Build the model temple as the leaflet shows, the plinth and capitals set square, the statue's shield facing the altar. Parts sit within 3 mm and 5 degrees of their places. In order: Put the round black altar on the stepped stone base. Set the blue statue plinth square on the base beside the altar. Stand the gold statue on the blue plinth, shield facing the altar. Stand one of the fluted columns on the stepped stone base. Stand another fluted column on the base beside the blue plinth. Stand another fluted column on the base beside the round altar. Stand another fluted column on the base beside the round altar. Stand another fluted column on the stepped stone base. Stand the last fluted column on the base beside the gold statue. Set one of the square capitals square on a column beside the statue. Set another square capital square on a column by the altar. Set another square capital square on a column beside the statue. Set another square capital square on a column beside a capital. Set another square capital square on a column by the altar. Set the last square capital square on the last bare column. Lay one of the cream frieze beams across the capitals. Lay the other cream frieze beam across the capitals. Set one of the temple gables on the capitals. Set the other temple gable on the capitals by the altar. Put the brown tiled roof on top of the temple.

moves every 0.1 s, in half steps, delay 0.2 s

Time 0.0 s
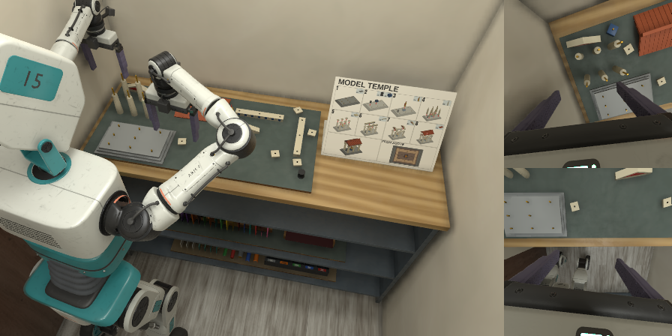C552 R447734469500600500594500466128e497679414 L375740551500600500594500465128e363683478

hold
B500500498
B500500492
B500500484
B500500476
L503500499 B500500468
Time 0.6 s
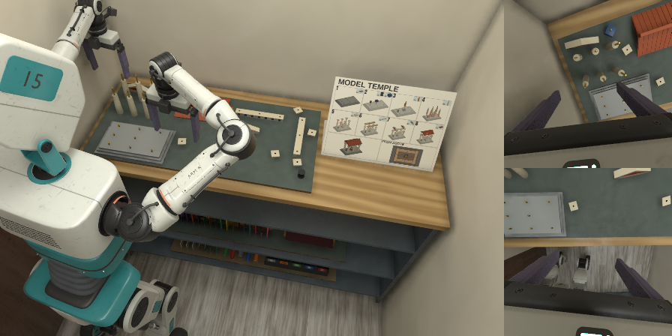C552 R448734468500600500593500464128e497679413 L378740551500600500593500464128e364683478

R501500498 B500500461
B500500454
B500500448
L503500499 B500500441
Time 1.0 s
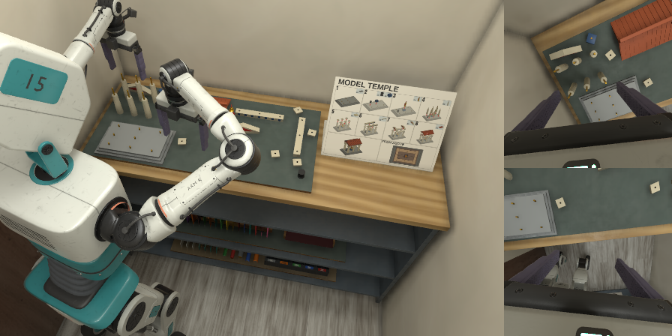C552 R457734460500600500589500455128e499679402 L395740550500600500589500454128e373683479

R501500498 B500500436
B500500431
B500500427
B500500424
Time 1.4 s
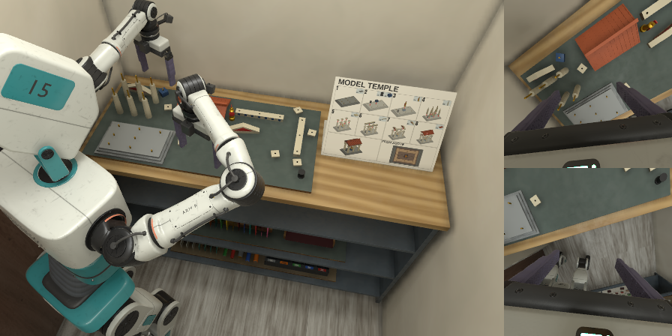C552 R469734444500600500579500439128e501679380 L426740544500600500579500439128e389683479

B500500421
B500500419
B500500418
B500500418
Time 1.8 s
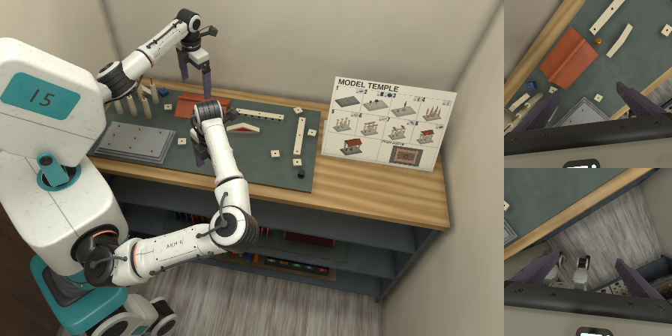C552 R481734421500600500563500422128e497679352 L462740528500600500563500422128e411683473

B500500418
B500500419
B500500421
B500500424
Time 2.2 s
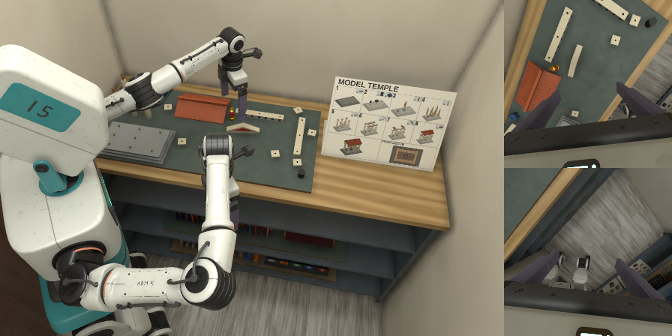C552 R487734394500600500541500409128e485679323 L496740503500600500541500409128e432683462

B500500428
B500500432
B500500437
B500500442
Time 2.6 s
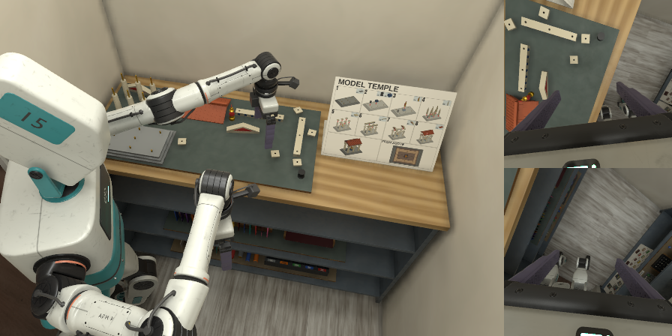C552 R487734369500600500520500402128e468679300 L520740473500600500519500402128e449683447

B500500448
B500500455
B500500462
R502500501 L501500503 B500500469
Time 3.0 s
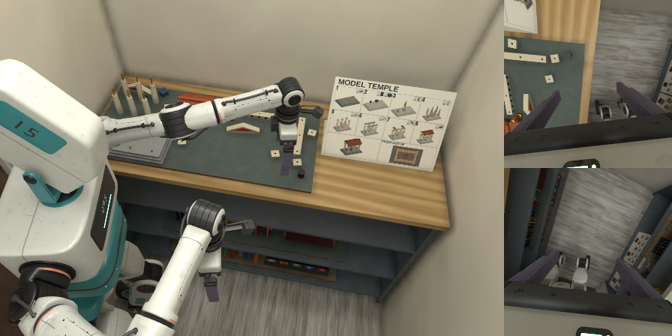C552 R482734350500600500503500400128e451679285 L533740447500600500502500400128e459683434

B500500477
R501500503 L499500502 B500500485
L498500503 B500500493
hold
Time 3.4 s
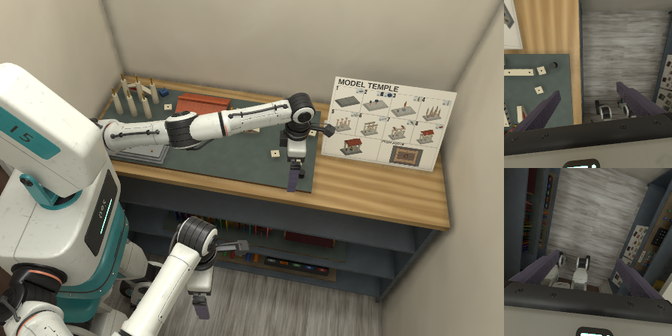C552 R479734342500600500494500400128e441679278 L538740434500600500494500400128e464683425

hold
hold
hold
L500500500
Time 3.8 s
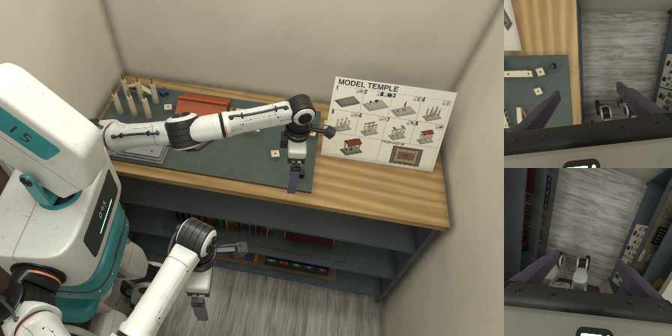C552 R479734341500600500493500400128e440679278 L538740433500600500493500400128e464683424

hold
L499500504500498500500
L500498507
L502496511503496499500
L503496514504494498500
L502496516503494499500
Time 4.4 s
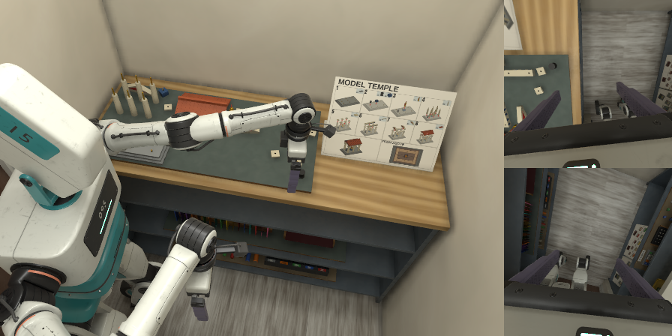C552 R479734341500600500493500400128e440679278 L538739434500600500494500400128e464682424

L502492518503494499500e502510501
L503492521504492498500e502508497
L503492521505490496500e502504494
L502488526505490496500e501504498
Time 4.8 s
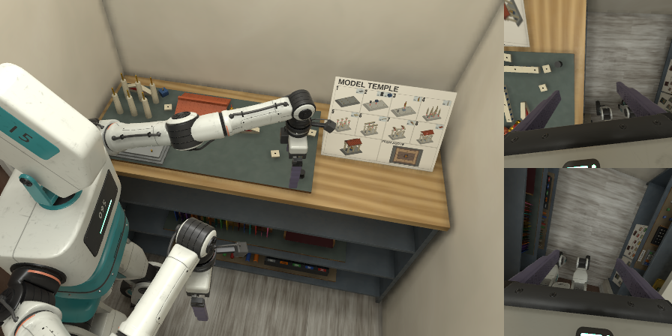C552 R479734341500600500493500400128e440679278 L538738438501600503499503400128e464683425

L502486526507490497500e502506501
L503486528507490497500e503506502
L504484529508488496500e503506502
L503480531506488494500e502506501
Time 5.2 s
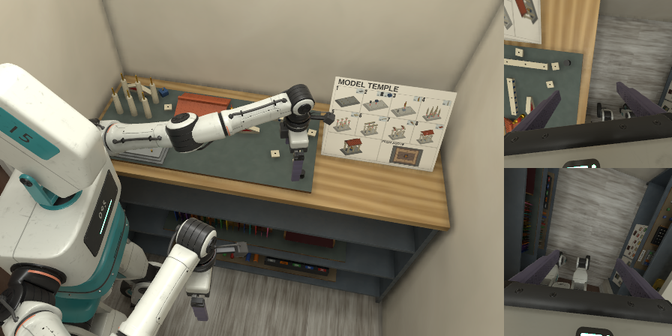C552 R479734341500600500493500400128e440679278 L539735443503600508507507401128e464684424

L504478529507488493500e503506499
L504476529509488494500e502506501
L504474527510488492500e504506498
L504470527510488492500e502508497
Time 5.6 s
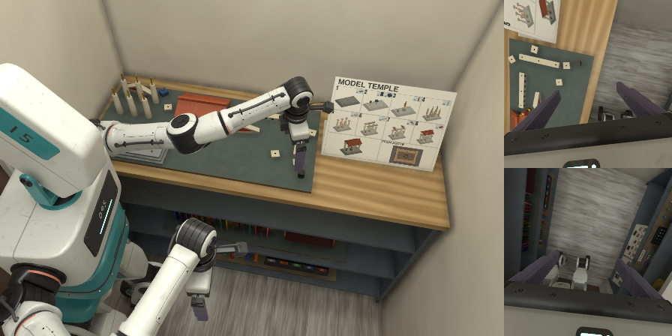C552 R479734341500600500493500400128e440679278 L540731450507599513517512402128e465685425

L503468524510488492500e503510499
L504466522513488492500e503508499
L507466519514490490500e502510497
L504462515512490489500e502510494
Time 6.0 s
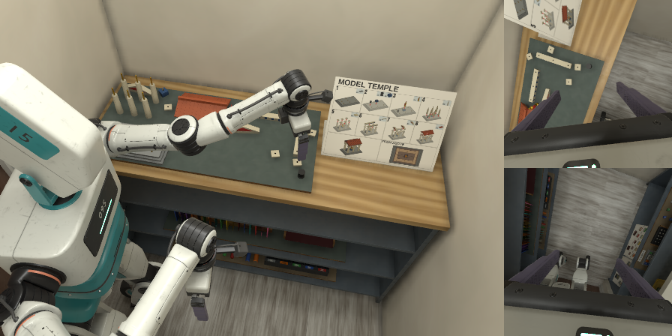C552 R479734341500600500493500400128e440679278 L540724456511597522527518405128e466687424

L505462511512492489500e502510494
L506460506514492490500e503510499
L504462501514494490500e504512498
L505462496516496491500e499512494
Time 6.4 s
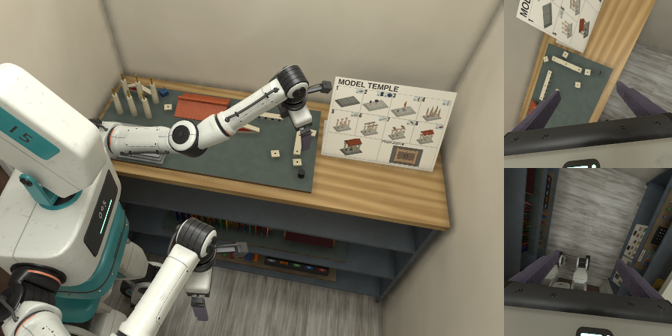C552 R479734341500600500493500400128e440679278 L542716458517593532535525410128e466689423

L506462492517496489500e502512494
L506466484517498489500e503516492
L504468479517500489500e504516493
L505470474517500492500e499514494
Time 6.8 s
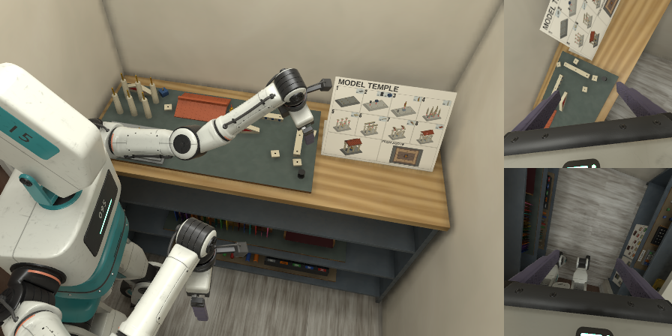C552 R479734341500600500493500400128e440679278 L543707457522587544540533415128e466692423

L504472472517502492500e503512495
L509474468516504491500e501512496
L514478464512506489500e501512498
L519476460509512487500e506512506
